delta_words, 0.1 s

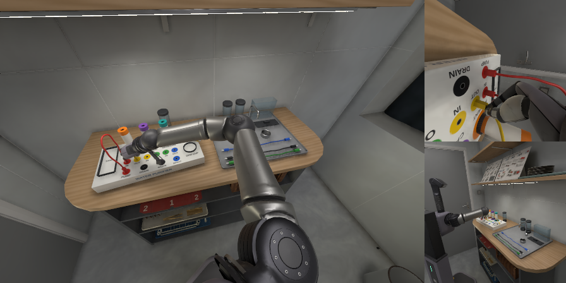R -343 474 402, -31 75 59, -89 -1 -46, 0, tips 13 33 105, 14 43 105, 6 38 53, -8 36 46. Base. Head -43 45. Camera 1410, 0 70 71, 100 0 0

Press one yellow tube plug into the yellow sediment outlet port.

R right 2 down 22 away 1 tipnear 1 tipright 1t502520492i504481491m500500500r500500500 B500500500
